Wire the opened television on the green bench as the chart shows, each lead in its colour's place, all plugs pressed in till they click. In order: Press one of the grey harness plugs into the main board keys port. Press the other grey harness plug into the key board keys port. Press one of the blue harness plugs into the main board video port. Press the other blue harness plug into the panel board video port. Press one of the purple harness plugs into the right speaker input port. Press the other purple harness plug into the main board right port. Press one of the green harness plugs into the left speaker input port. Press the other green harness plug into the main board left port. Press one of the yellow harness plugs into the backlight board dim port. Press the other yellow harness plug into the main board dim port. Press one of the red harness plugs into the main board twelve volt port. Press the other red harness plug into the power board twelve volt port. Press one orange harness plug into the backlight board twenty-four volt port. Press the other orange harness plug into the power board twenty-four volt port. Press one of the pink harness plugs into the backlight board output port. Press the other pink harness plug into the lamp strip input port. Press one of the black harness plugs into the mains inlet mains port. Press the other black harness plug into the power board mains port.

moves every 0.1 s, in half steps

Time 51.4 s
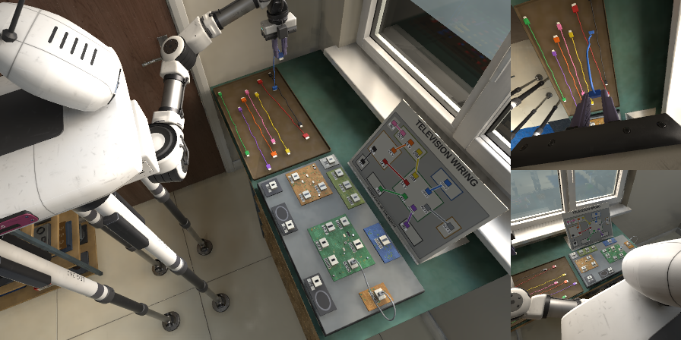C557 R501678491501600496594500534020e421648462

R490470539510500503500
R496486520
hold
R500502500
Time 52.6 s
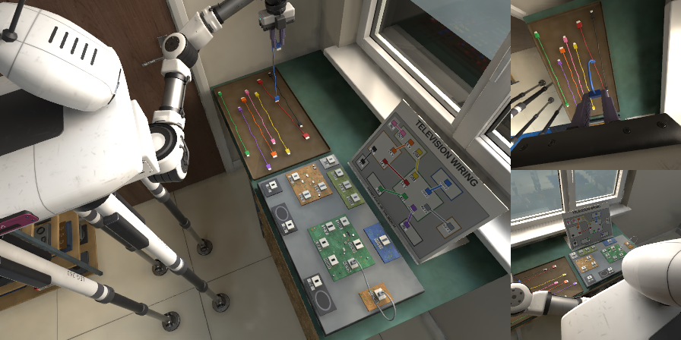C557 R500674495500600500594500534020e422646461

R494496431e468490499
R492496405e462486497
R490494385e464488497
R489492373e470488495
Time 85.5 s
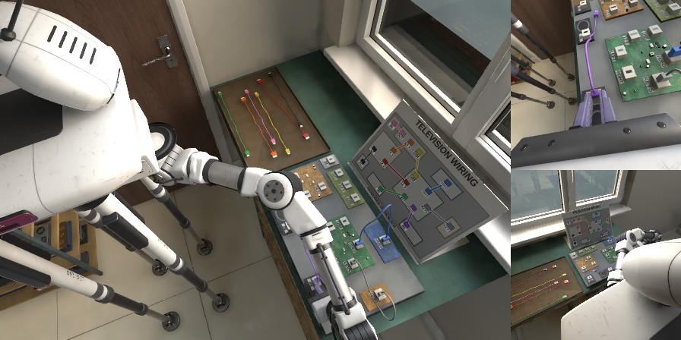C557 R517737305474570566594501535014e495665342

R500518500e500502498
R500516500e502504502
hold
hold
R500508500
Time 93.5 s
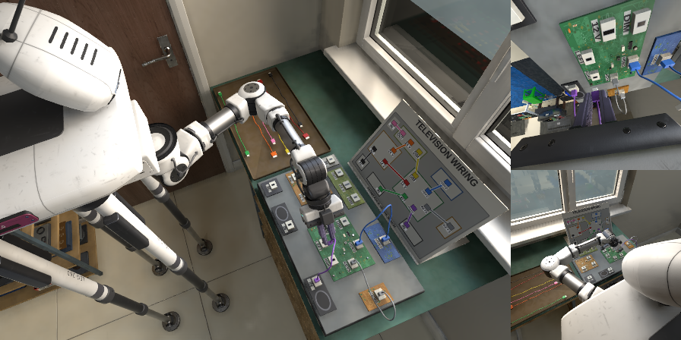C557 R528723328521580443594499533014e476683442

R522510460470496493500e494554499
R515506469478498494500
R510504481486498497500
R505504492
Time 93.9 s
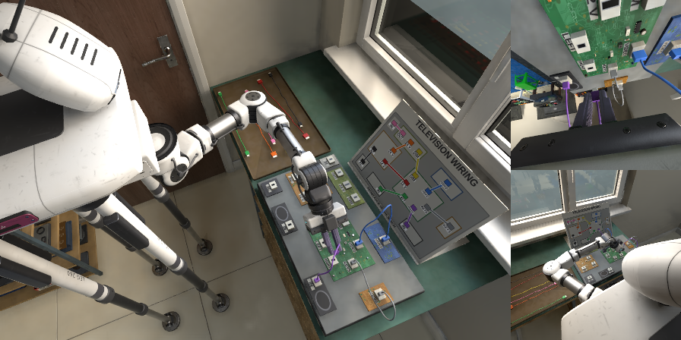C557 R531724322524570433594501535014e475693441

R502502498498500500500
hold
hold
R498514500502500500500
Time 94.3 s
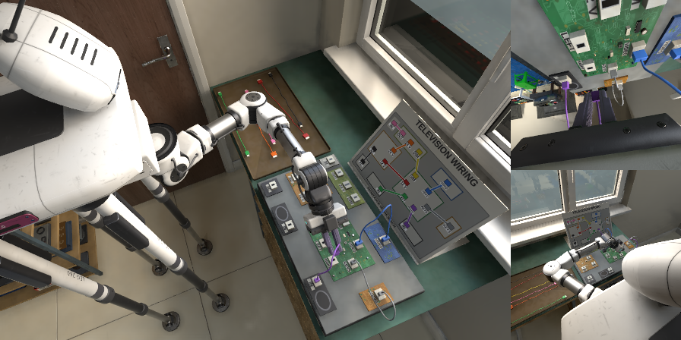C557 R531725322524570433594501535014e475694441

R498532500504500502500
R496544498504500502500
R496544498506502503500
R498534498
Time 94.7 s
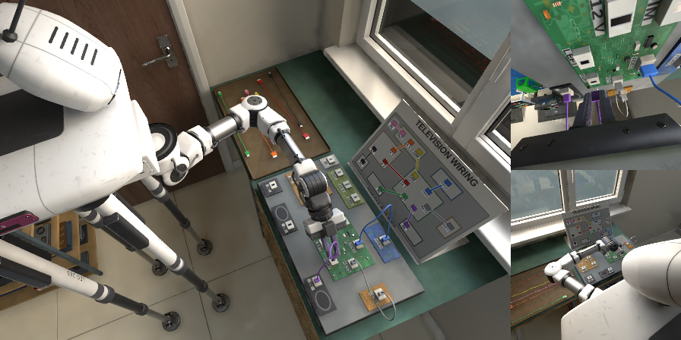C557 R531734322522573435594501534014e476697440

R500520500
R498514500
R498510500
R496508500e498500502
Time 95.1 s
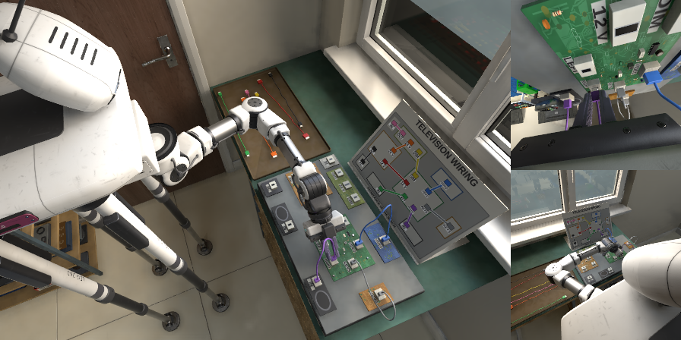C557 R530736322522573435594501534014e475698440

R494510497e500496502
R502510500
R508512503
R506514503
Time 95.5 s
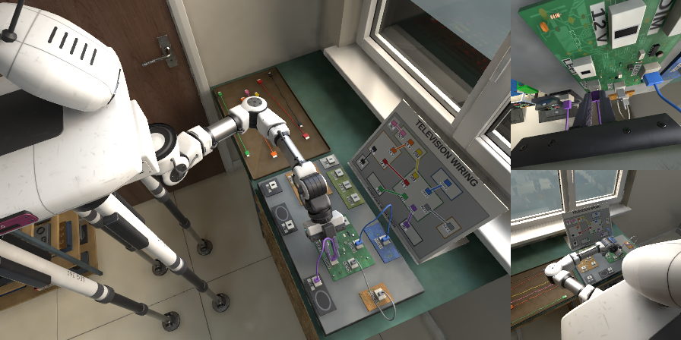C557 R531737322522572434594502533014e475698440

R500512500
R498512500
hold
hold
R500514500
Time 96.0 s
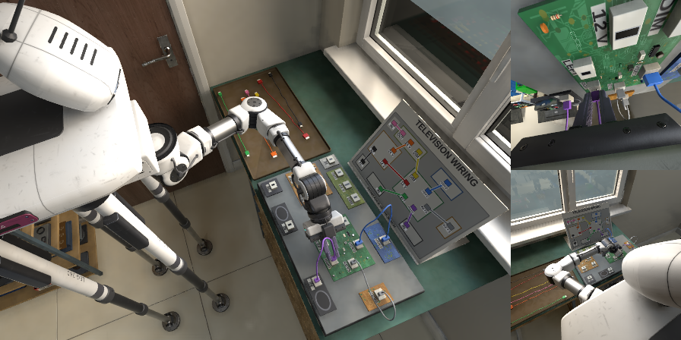C557 R531737322523572434594501534014e475699440

R500516500
R500518500
R500520500
R500518500
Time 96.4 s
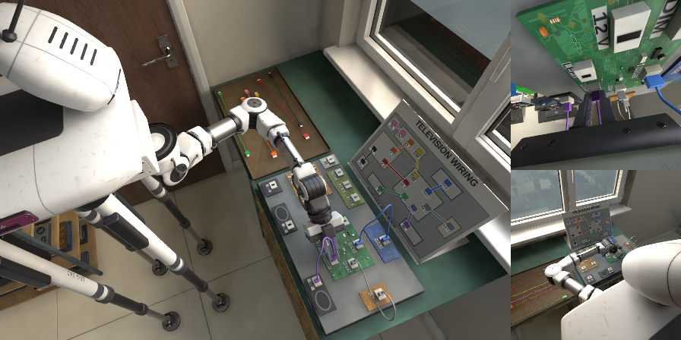C557 R530738322523572434594501534014e475699440

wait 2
R500508500
R500502500504500504513
hold
R498500500
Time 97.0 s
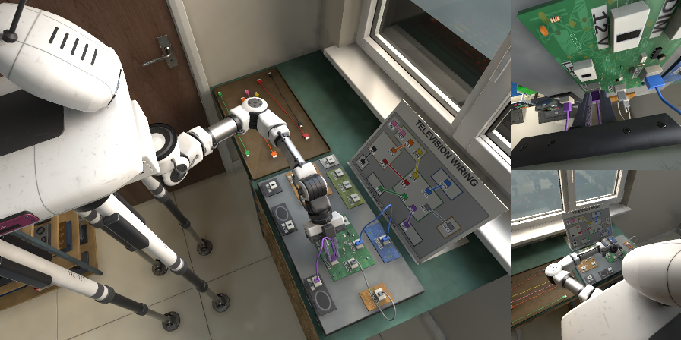C557 R530738322522573435594502534022e475699440

hold
hold
hold
R499494506
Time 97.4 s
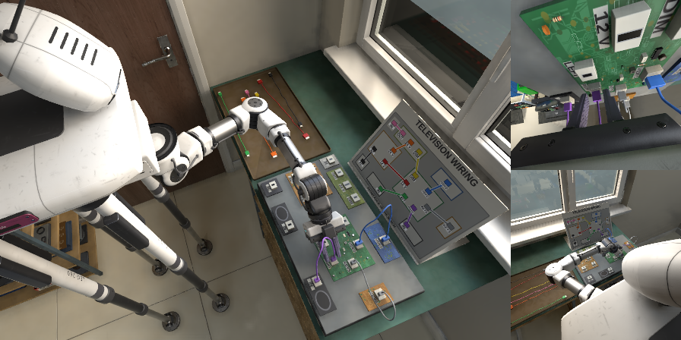C557 R530738322522573435594502534027e475698440

R497482514
R492468525
R487456535
R482446547e467468537
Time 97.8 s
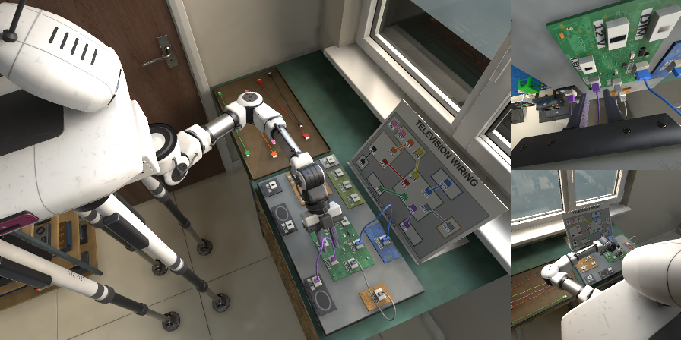C557 R528730328522573435594502534027e472696444

R477442556500500500491
R468452567
R459468575
R452484584498500500500e409504552
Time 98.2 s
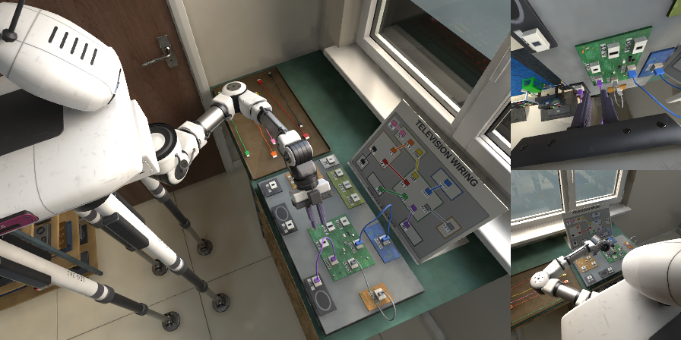C557 R521721343523573435594501534018e460692454

R446494588e397508549
R442502589500500500500e388516544
R442504589e384520536
R444502591500500500500e379522527
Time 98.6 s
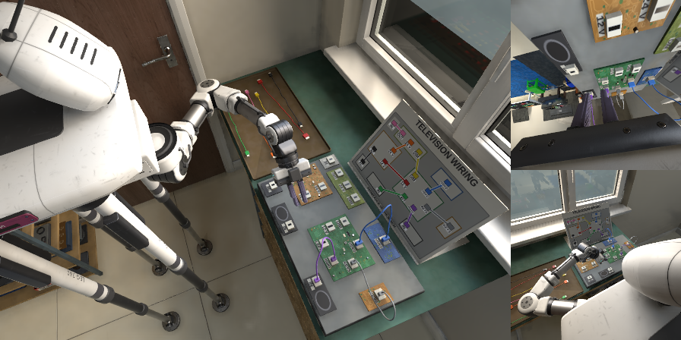C557 R508721363523572435594501535018e435695463

R444502591e378522517
R444502589e383518508
R444502589e386514500
R442502591500500500500e384516490
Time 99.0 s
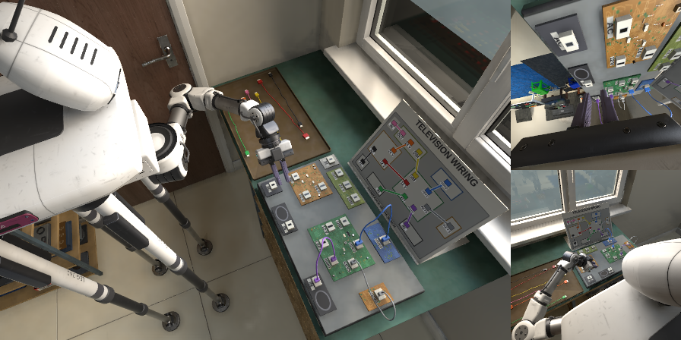C557 R496721382524572435594501535018e409699465

R442502591500498500500e387516482
R444502591e398512477
R446502592
R444502591
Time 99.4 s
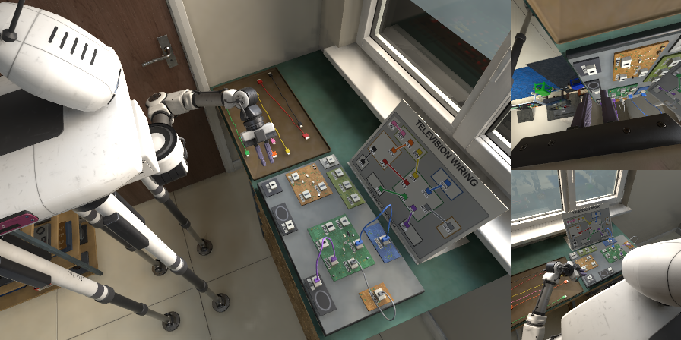C557 R483721402525572435593500536018e386702460

R444502591e424508469
R444504589e432502470
R444510589e441506469
R448524584500500500500e451510469
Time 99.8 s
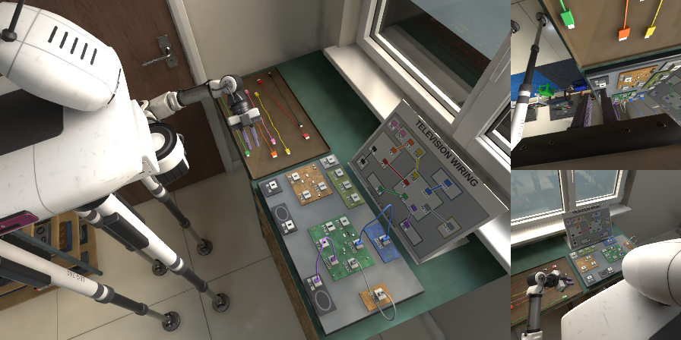C557 R471722421525572435593500536018e371704453

R453538578e458514470
R460548567e468518473
R467554555500498502500e478522476
R476546540e483518482
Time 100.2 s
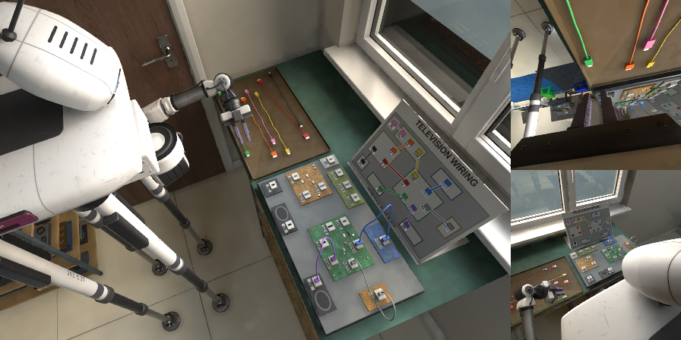C557 R463732434526571435593500537018e363708447

R484530527e491508491
R491516513
hold
hold
hold
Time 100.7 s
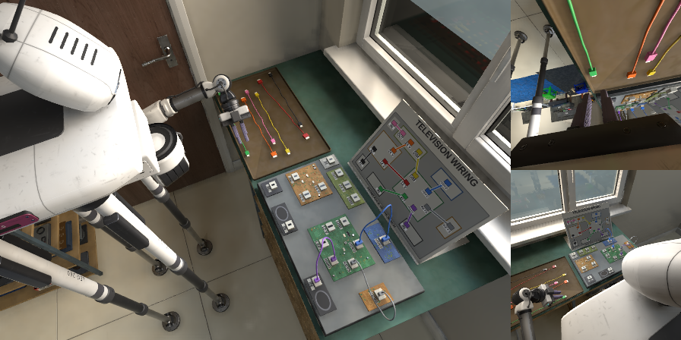C557 R461735437526571435593500537018e362709446

R502510496500502500500
R505524494500504498500
R507540493500504498500
R507548491498504500500
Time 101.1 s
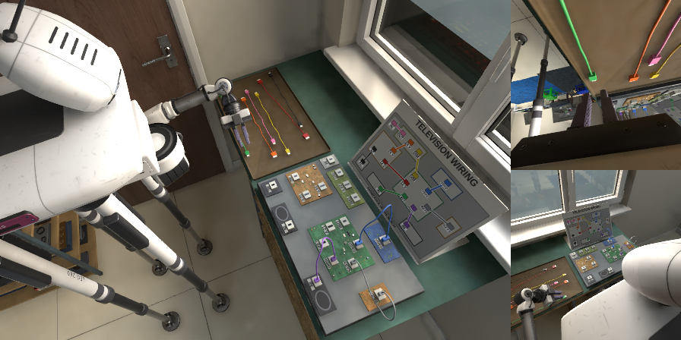C557 R462740436525571434594500535018e363712445

R505544492498504500500e507518495
R502534496e502508496
R500524500
R500514500
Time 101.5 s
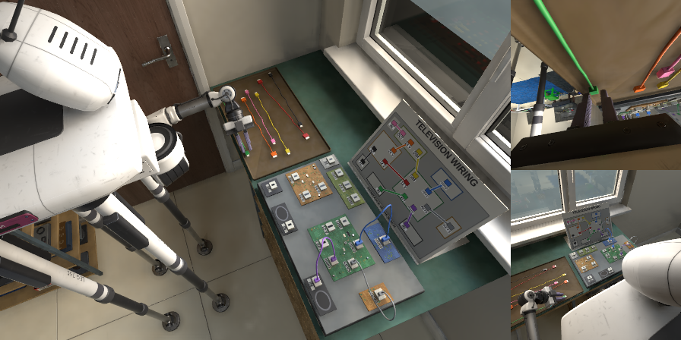C557 R463747435524570433594500533018e364715444

hold
R502512500
hold
hold
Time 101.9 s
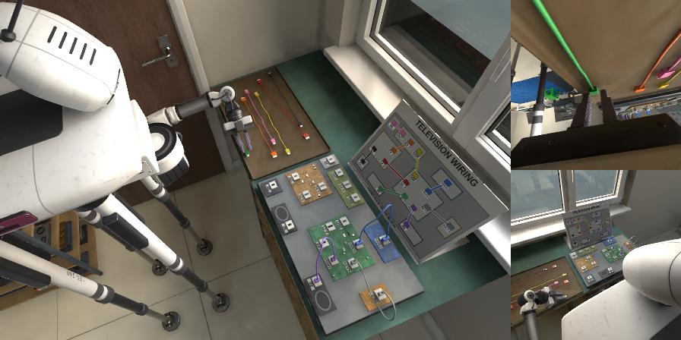C557 R463747435524570433594500533018e364715444

R500500500504500502500
R500492498506500503500
R502490498
R500492500
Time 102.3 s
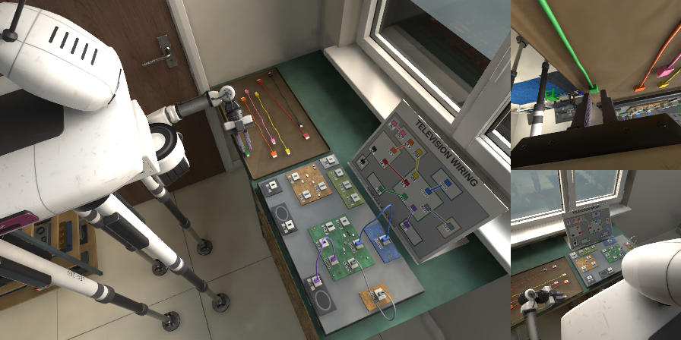C557 R463746434523572434594500533018e364714445

hold
hold
R496498498497500510508
R490494495494500520500
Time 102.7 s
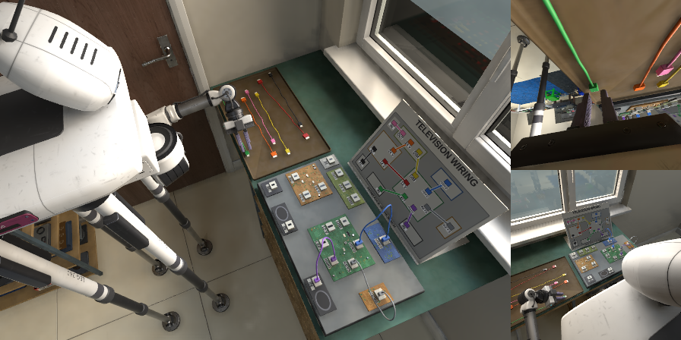C557 R462746434521572434594503533018e365713445

R487492493492500527500
R485492491489498531500
R485492491489498533500e524466528
R485490493489500535500
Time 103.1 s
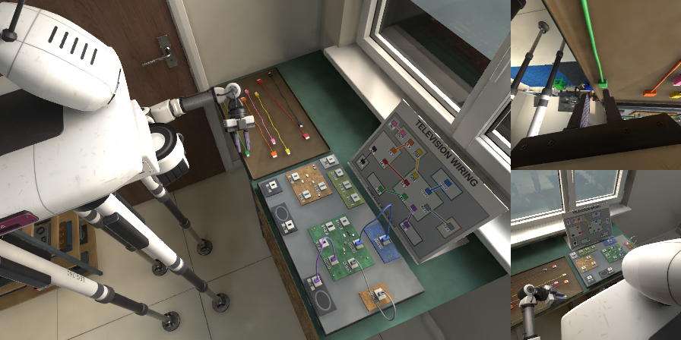C557 R459744432506570429591526533026e369707451

R483490490489500535500
R485492491489500533500
R489500493492500525500e519476518
R492510495495500516500e511474513
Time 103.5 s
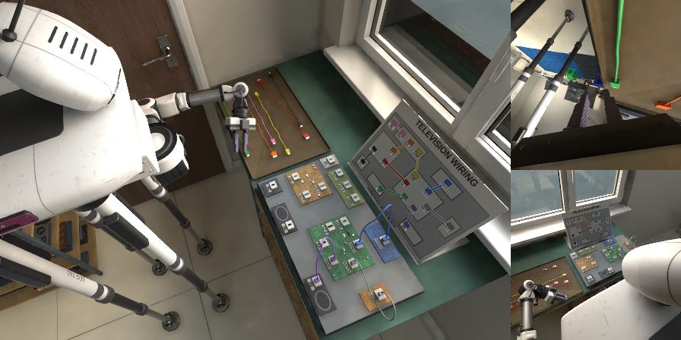C557 R456743431490564424582549530026e374702456

R498514498497500508500e507482509
R502514500e507488507
R506512503e504494504
R508506505e508496505
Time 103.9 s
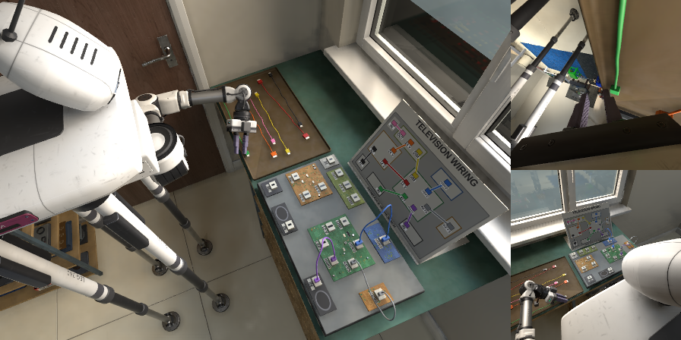C557 R456745431488562423580553530026e376699457

R508502505e508496505
R508500503
R506498501
R506494501500500498500
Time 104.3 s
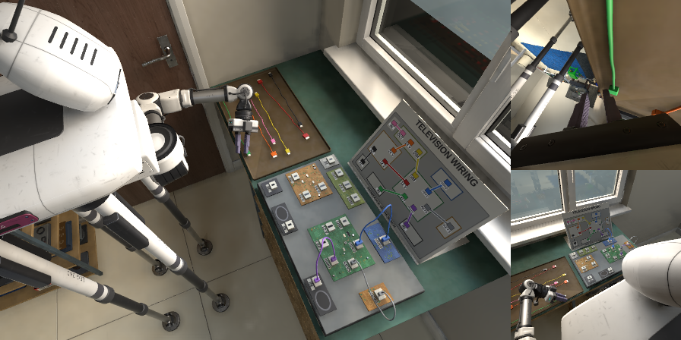C557 R458745431488562423580552530026e377698458

R504486502501500494500
R502480502503500488500
R506480505508500479500
R511482507511500469500
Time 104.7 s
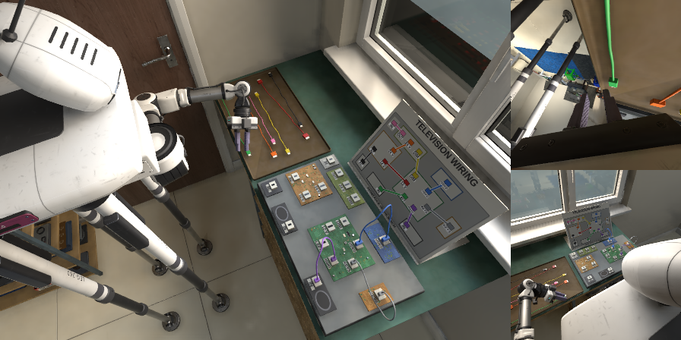C557 R459742432494565425584544531026e374698457

R511486509511500467500e468508481
R511486509511500467500
R513486507513500465500
R513488507513500467500
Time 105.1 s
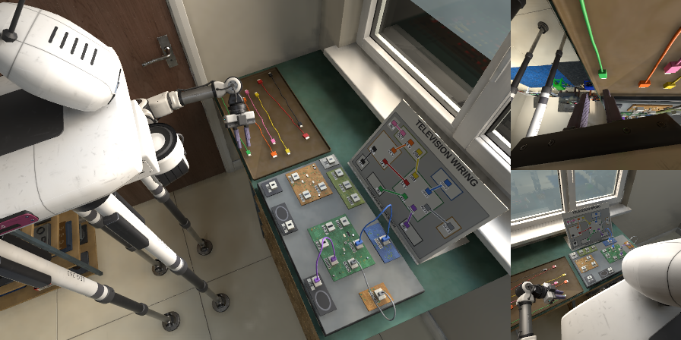C557 R461739434511572431592518534026e367701452

R511490507511500471500
R508490505508500477500
R504494502
R502498502500500496500
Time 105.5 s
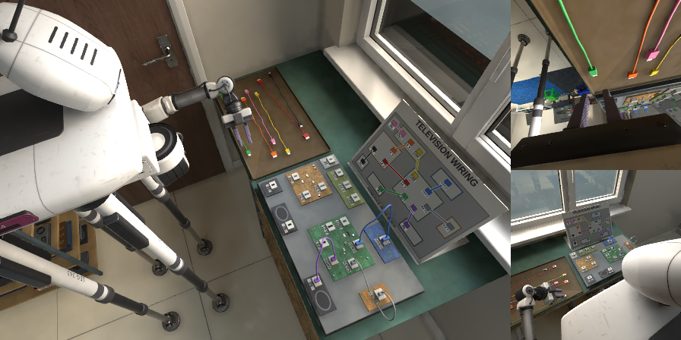C557 R463737435523573436594500534026e363705448

hold
hold
R500512500500498500496e498498498
R500524500
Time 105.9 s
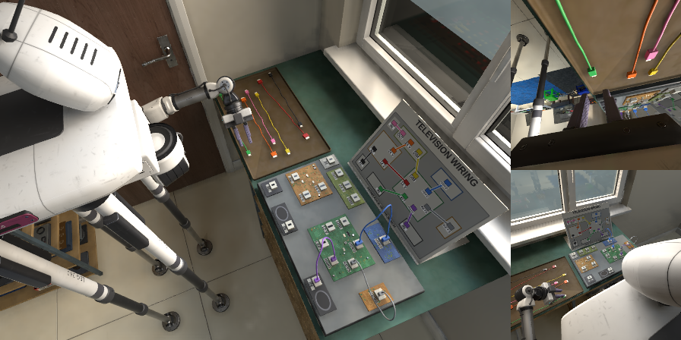C557 R463737435524573436594500535026e363705448

R500538500498496500500
R502544500496496500500
R502540500498496500500
R500532500
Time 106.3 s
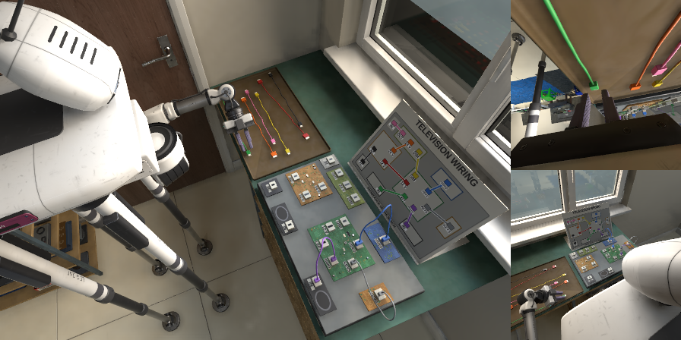C557 R464746435526571435593500537022e363710445

R500522500
R500512502
hold
hold
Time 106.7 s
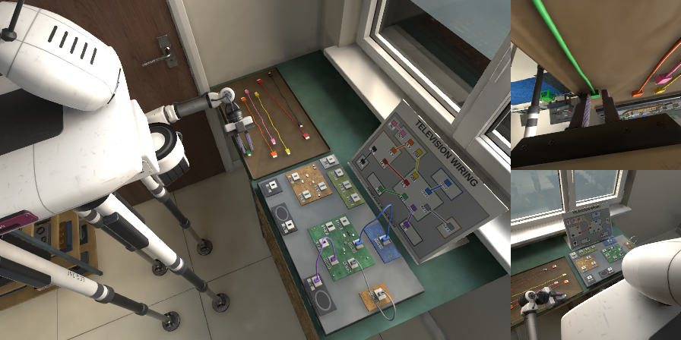C557 R464749435526572435593500538022e363712445

hold
R500502498
R500502496498500498478e498498500
hold
hold
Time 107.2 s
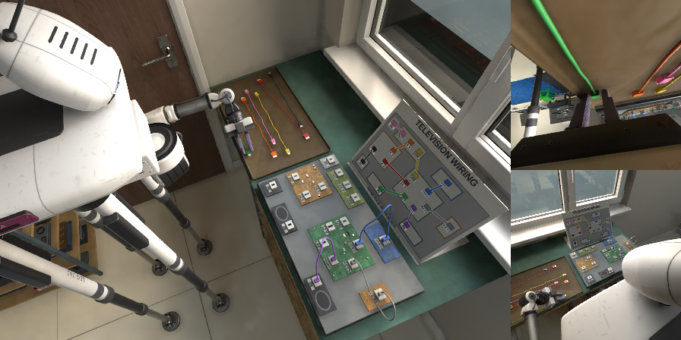C557 R464749435527571435593500538022e362712445

R500500500
hold
hold
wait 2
R500492500502500502500
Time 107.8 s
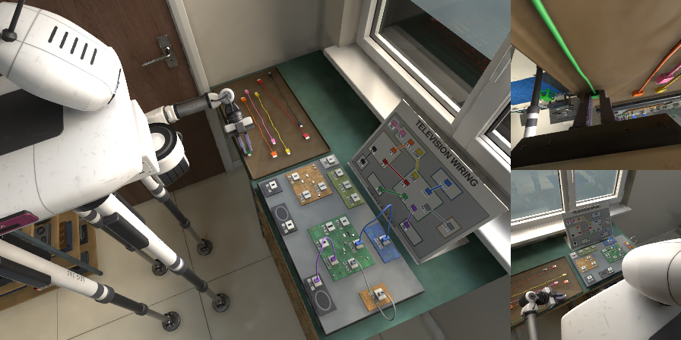C557 R464749435527571435593500538014e362712445

R500478500506500503500
R502460496512502503500
R505446488517502508500
R510436477525500510500e509434531
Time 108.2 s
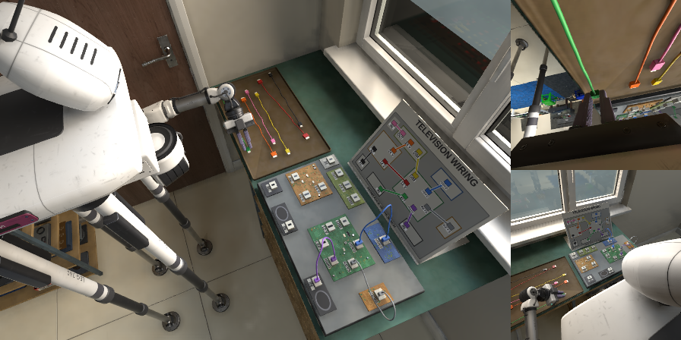C557 R464741434524577441593500537014e363706448

R517432463531500513500e521418540
R522434452535500513500
R527440442535500513500
R530452434535500513500
